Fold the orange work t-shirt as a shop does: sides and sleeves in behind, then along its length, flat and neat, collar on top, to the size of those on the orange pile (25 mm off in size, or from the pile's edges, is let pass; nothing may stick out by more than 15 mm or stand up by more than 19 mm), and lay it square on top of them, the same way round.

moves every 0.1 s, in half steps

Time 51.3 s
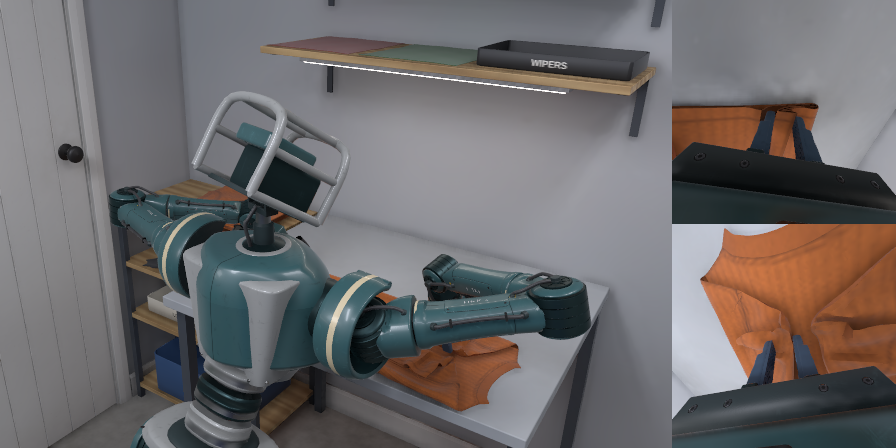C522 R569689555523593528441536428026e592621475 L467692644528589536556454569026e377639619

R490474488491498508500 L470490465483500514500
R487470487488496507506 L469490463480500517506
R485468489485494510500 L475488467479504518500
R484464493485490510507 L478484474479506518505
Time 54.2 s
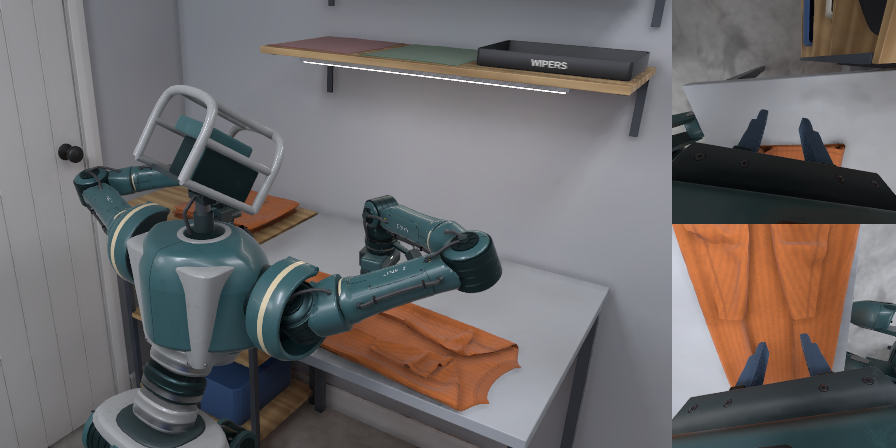C522 R528670567505600506455507411045e558611496 L426676646504600504576495565045e351632636

B494520500
B496514500
B498508500
hold
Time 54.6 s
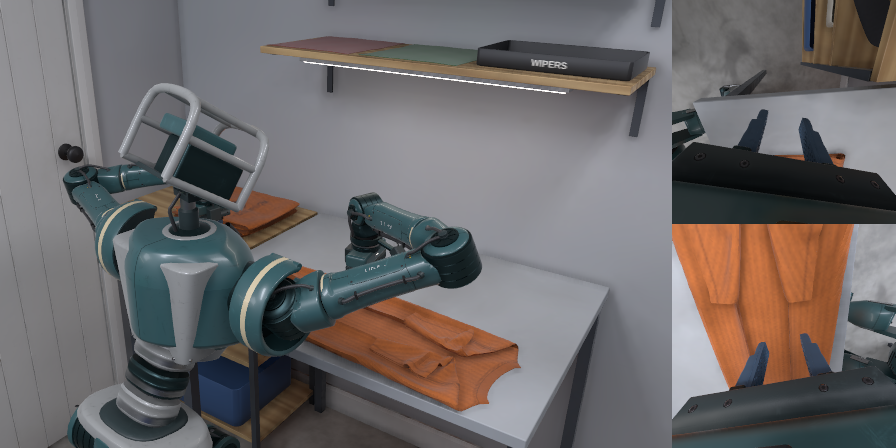C522 R521670570505600506455507411045e552611498 L420677649504600504576495565045e344632638

hold
hold
hold
hold
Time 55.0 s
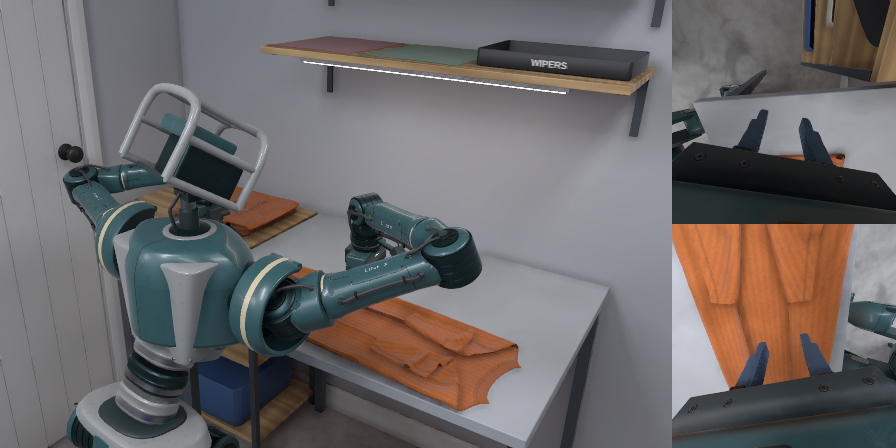C522 R521670569505600506455507411045e552611498 L420676649504600504576495565045e344632638

R485500504500494500500 L510500499500506500500
R469500513500488500500 L521500500500512500500
R450500521498480501500 L535500502498518501500
R435500526497476500500 L547500503498524501500
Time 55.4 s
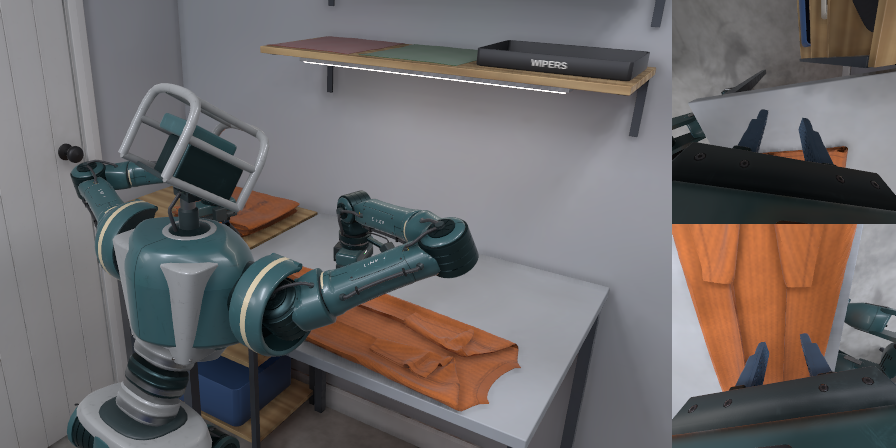C522 R513670573504600506465507407045e551609504 L426676649503600503582496557045e348629641

R429500528497472500500 L549502503498526501500
R429500528498470501500e480474569 L548502501498526501500
R431500529497470503500e478478568 L548500501500528500500
R432500528498470501500e476482567 L548500501500528500500
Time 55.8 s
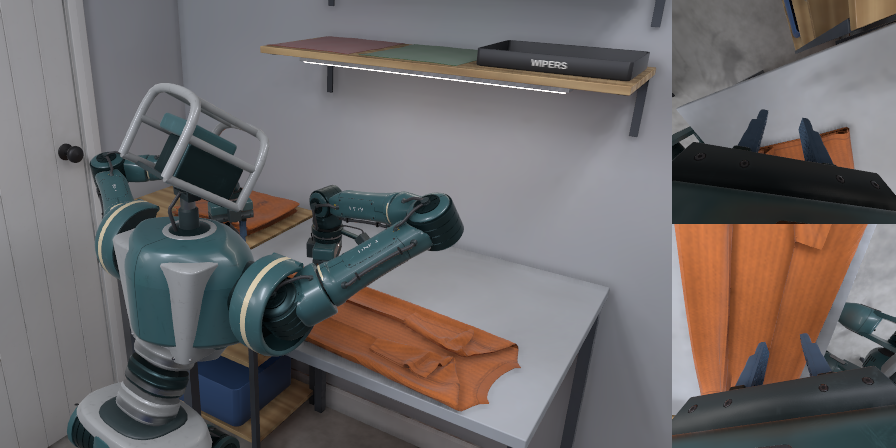C522 R498670579503600504486504401045e547604520 L436677649503600502592497539045e359624646

R434502527498472501500e474488566 L545502501500528500500
R437500527498472501500e472490563 L544502502498528501500
R439502527498470501500e470496561 L543502501498528501500
R441502526498470501500e471498558 L543502501500528500500
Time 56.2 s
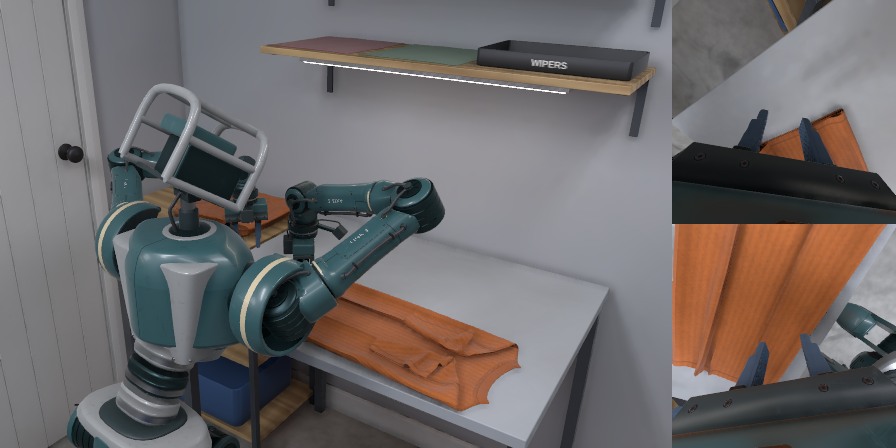C522 R484671585502600503508503400045e541601534 L446677649502600501598498519045e369622649

R444502523497470503500e471500556 L540502501500528500500
R447502524497470503500 L537502500500528503500
R450502524498470501500 L534502500500528503500
R453502521498472501500 L533502499498528501500
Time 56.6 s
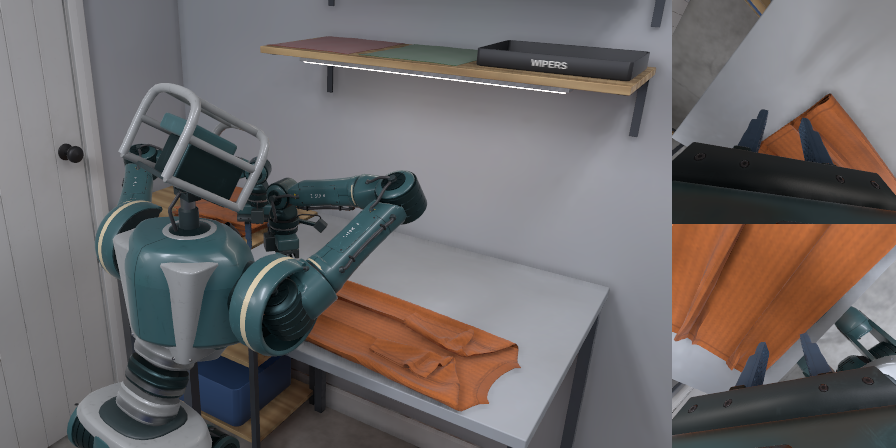C522 R472671590500600501530500405045e534602546 L454678650500600500600500497045e378620651

R453502521498472501500 L531502500500528500500
R454504523498470501500 L531502500500528500500
R447508527500472500500 L536506499500528500500e538494502
R440510532501476502500 L541508497500528500500
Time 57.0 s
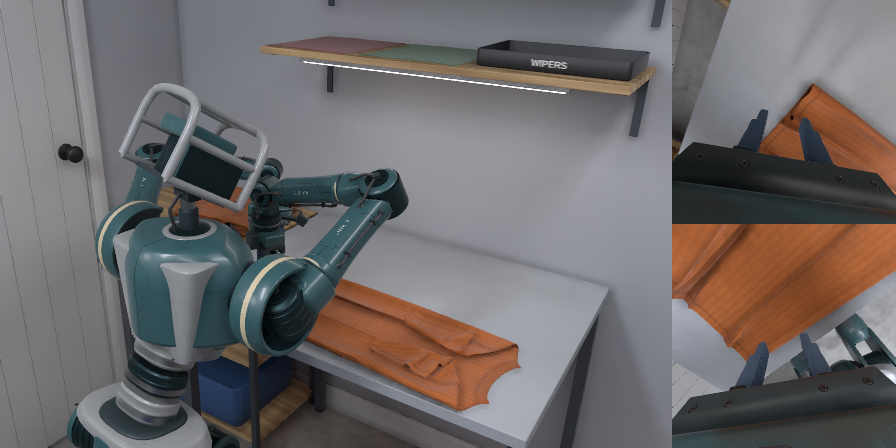C522 R461672595500600500550500413045e527604556 L461678649500600500597500476045e386620652

R439516533501476502500 L543510498500528500500
R443522532500474500500e449512545 L540512498499530498500
R446528529500474500500 L537516498499530498500
R452532527501476502500 L534516497502530499500
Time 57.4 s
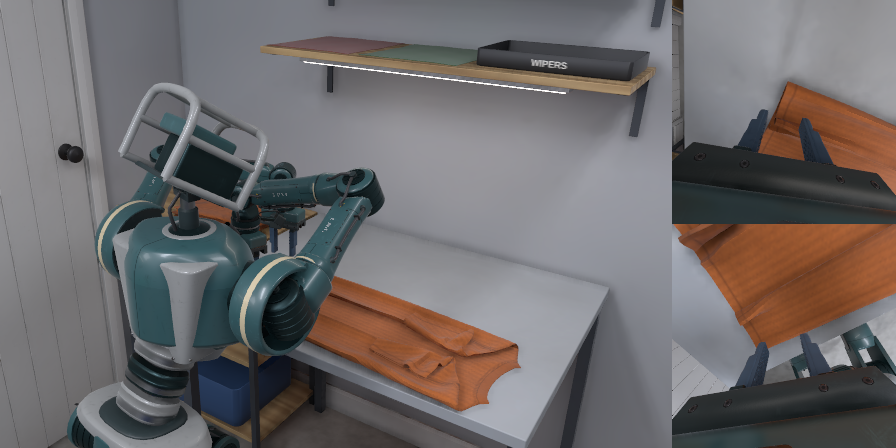C522 R449678602500600499565499424045e516607566 L470681649500600499589500455045e394621653

R459534526501476502500 L530518496502530499500
R465534524501476502500 L525518495500528500500
R474528519500480500500 L516516497500522500500
R485522513502486499500 L512512498500516500500
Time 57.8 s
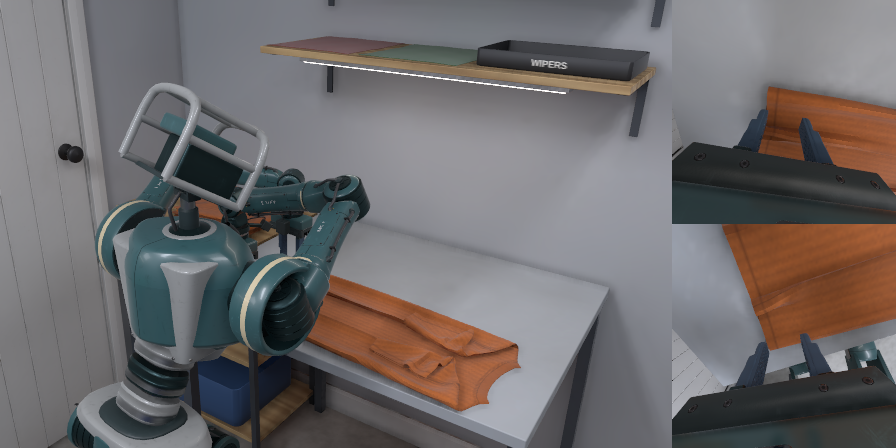C522 R442684606500600499576499436045e509613572 L475685648500600500579500439045e400623653

R494512505 L504506499500510500500
R498504501 L502502499
hold
hold
R500504500 L498504501
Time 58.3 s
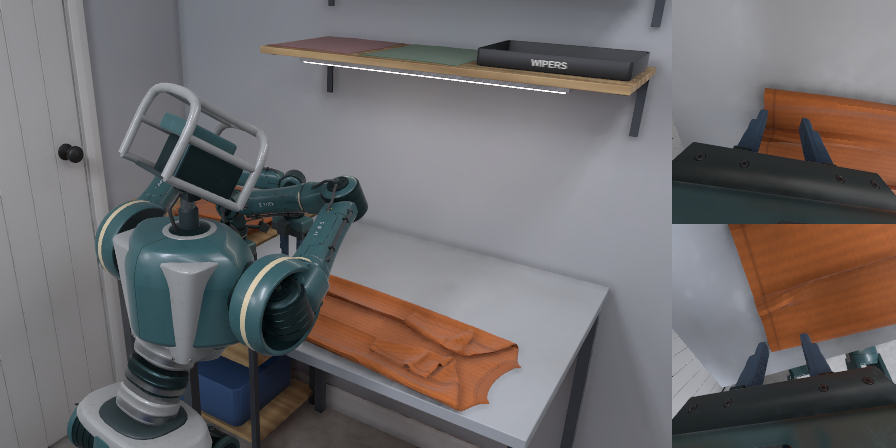C522 R442685607500600500577500437045e508614573 L475685648499600500577500437045e401624653

R500510500 L498510501
R501518502 L498518501
R501522502 L497522500499498498500
R500522503500500503500 L497524500
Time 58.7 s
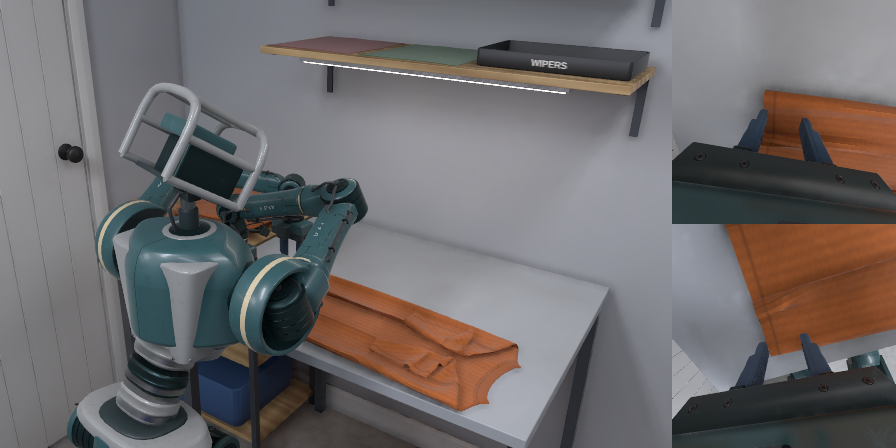C522 R442689607500600500577500437045e508616574 L475689648500600500578500437045e400625653

R498522501 L498522501
R501518502 L501518502
R500514500 L500512500502500499500e502496499
L500506500e502494499
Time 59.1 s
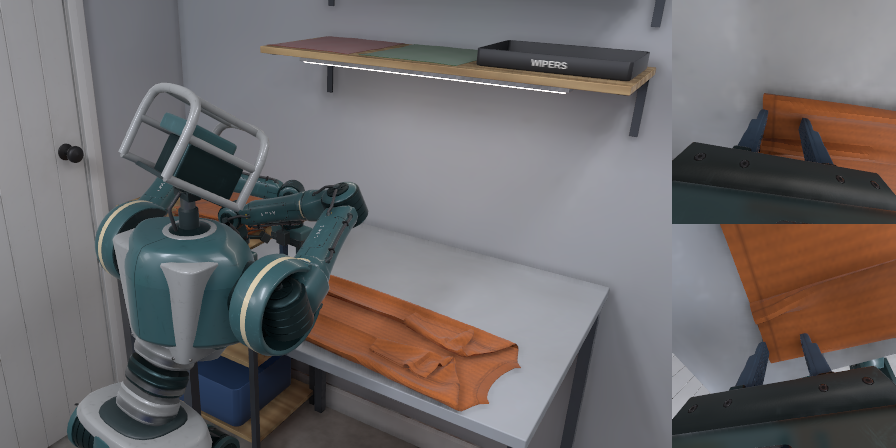C522 R442693607499600500577501437045e508618575 L475693648500600500578500437045e400627653

R500502500 L500502500
hold
hold
hold
R500502500 L500502500
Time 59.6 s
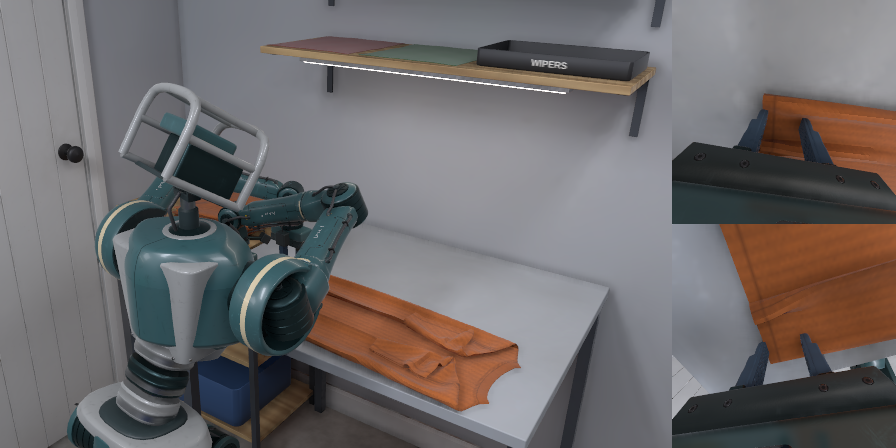C522 R442693607499600500577501437045e508618575 L475693648501600500578500437045e400626653

R500504500 L500504500
R500506500 L500506500
R500506500 L500508500
R500506500 L500508500
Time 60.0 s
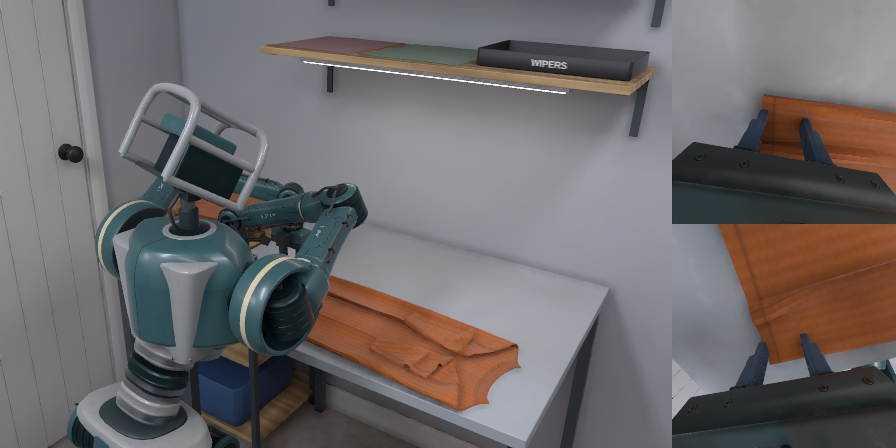C522 R442694607499600500577501437045e508619575 L474694648501600500578500437045e400627653

R500506500 L500506500
R500506500
L500506500
R500504500
hold
R500506500 L500506500
hold
R500504500
